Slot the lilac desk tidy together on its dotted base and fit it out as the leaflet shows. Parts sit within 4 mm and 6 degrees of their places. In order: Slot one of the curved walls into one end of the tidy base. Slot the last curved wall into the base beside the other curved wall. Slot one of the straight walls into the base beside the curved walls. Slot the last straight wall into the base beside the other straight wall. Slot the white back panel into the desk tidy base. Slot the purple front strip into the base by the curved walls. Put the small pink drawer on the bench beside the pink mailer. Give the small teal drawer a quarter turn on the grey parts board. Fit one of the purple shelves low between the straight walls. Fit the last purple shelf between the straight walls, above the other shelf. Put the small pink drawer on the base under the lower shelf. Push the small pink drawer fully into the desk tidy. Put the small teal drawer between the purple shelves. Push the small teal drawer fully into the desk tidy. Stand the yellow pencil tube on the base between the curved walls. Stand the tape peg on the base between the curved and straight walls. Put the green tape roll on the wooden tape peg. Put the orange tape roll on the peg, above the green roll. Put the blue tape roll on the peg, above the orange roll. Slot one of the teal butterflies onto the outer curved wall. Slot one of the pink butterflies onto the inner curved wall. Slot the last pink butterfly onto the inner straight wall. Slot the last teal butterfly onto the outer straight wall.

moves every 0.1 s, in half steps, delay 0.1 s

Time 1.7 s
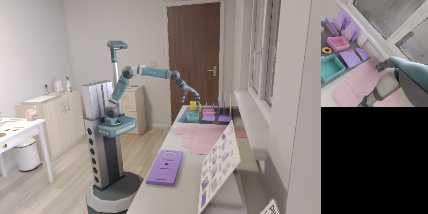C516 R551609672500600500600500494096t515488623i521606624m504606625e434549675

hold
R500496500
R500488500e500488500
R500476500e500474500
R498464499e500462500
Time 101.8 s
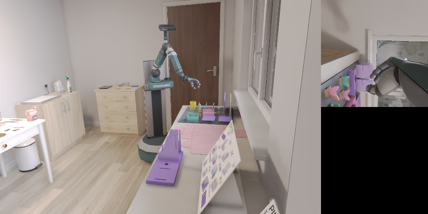C516 R589615829521563425597477507019t515530624i521564625m504564626e512510889

B500500582
B500500583
R499500502 B500500583
B500500582
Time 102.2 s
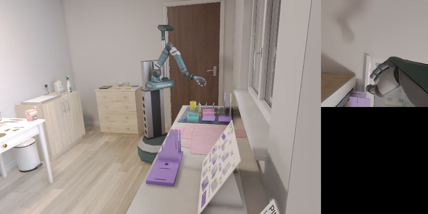C516 R611615861539563432592477531019t515530624i521564625m504564626e521510900

B500500581
B500500579
R500500500 B500500577
B500500572
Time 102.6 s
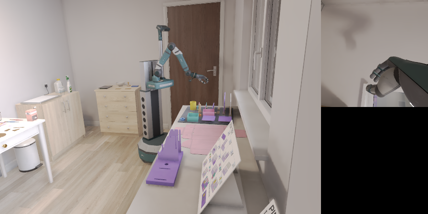C516 R624615896554563444582477553019t515530624i521564625m504564626e527510913

B500500568
B500500564
B500500560
R500500500 B500500554
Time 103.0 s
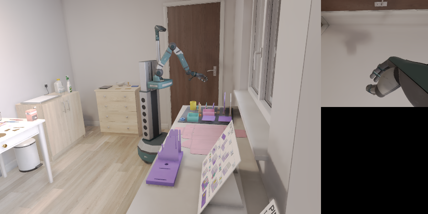C516 R628615928564563456569477568019t515530624i521564625m504564626e530510924

B500500548
B500500542
B500500535
R498500499 B500500527
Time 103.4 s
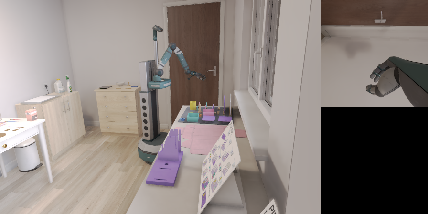C516 R627615950570563466559477578019t515530624i521564625m504564626e531510933

R500500497 B500500520
B500500513
R501500498
hold
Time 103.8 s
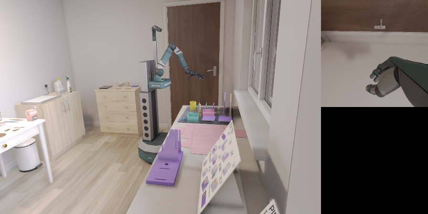C516 R625615957572563469555477581019t515530624i521564625m504564626e530510937

hold
hold
hold
R501474498500500500500
R503448492500502500500
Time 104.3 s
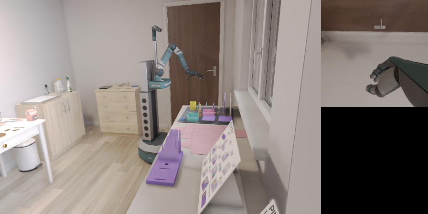C516 R625614957571563469555477580019t515530624i521564625m504564626e531510937

R508428479500504500500
R518420461500508500500
R530436440500514500500
R539458420500518500500
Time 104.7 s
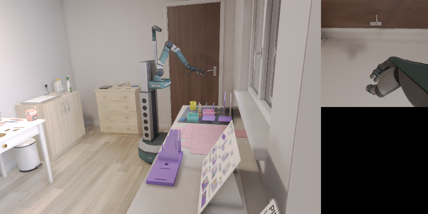C516 R628599951570563466558477578019t515530624i521564625m504564626e520504933

R545480409500520500500
R544492406500520500500
R545498405500518500500
R545500405498518499500
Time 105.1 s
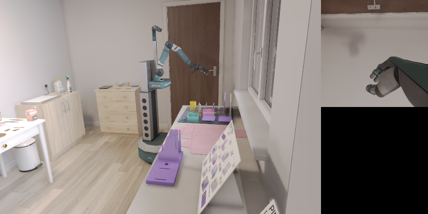C516 R637595932564563457569477569019t515530624i521564625m504564626e521504928

R545500402498518499500
R545502399500518500500
R545500402500518500500
R544500404500516500500
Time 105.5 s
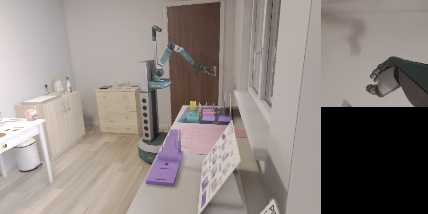C516 R647595910558563448578477559019t515530624i521564625m504564626e528507923

R544500404498516499500
R541500401498516499500
R536500401500516500500
R530500399500516500500
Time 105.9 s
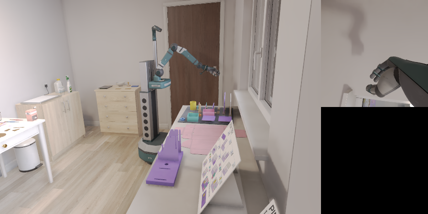C516 R656595889551563442584477549019t515530624i521564625m504564626e535512917

R521502397498516499500
R512502396498516499500
R504500395498516499500
R498500396500516500500
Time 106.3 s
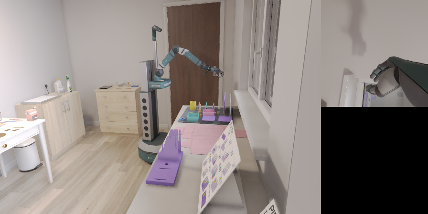C516 R660595867544563436589477539019t515530624i521564625m504564626e540517909

R492500397500516500500
R487500398498516499500
R484502395498516499500
R485500394500516500500
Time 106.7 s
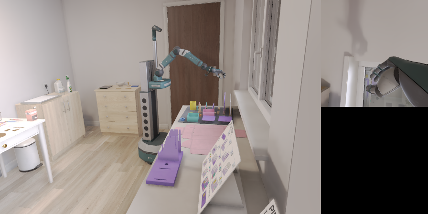C516 R658595844536563431593477528019t515530624i521564625m504564626e542521902

R486500395500516500500
R485500396498514499500
R484500398498514499500
R484500395500514500500
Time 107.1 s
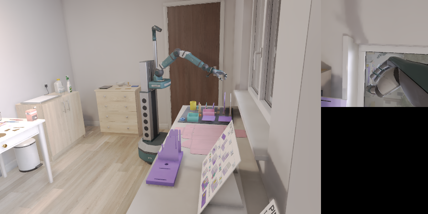C516 R654595821528563428596477517019t515530624i521564625m504564626e543527893

R485500396500514500500
R485502396500514500500
R485502396498512499500
R485500396498512499500
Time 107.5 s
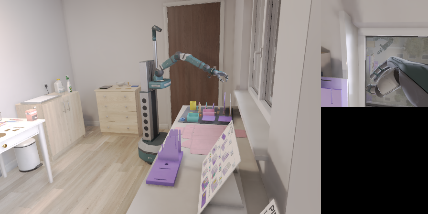C516 R651596798520563425597477507019t515530624i521564625m504564626e545535884

R486500399500512500500
R486500402500510500500
R489500419498508499500
R491500440498506499500
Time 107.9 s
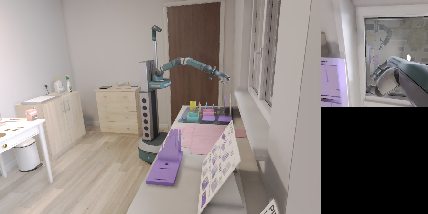C516 R648596777513563424597478498019t515530624i521564625m504564626e547549874

R495500469
R499500492
hold
R498498499
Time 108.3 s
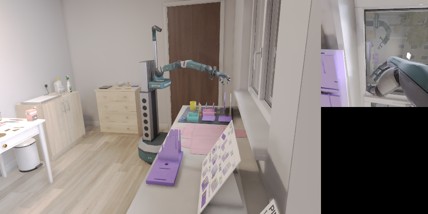C516 R647596771512563423597477497019t515530624i521564625m504564626e547558870

hold
R500500500500500500500
R500510503
R500530507
